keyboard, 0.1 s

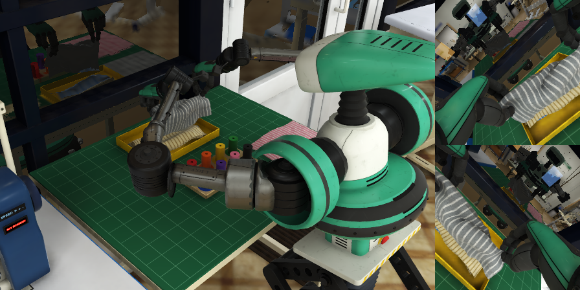R -25 789 1443, -12 99 12, -84 -16 51, 0, tips 14 41 123, 23 53 125, 6 53 124, -10 43 56, -22 42 51. L -156 791 1304, -12 99 12, 60 17 -78, 0, tips 16 -41 123, 24 -57 125, 5 -56 125, -10 -43 56, -22 -41 51. Base. Camera 1764, 2 57 82, 100 -4 0

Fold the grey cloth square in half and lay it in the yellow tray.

R> d2 f6 s2 L> d2 f5 s3
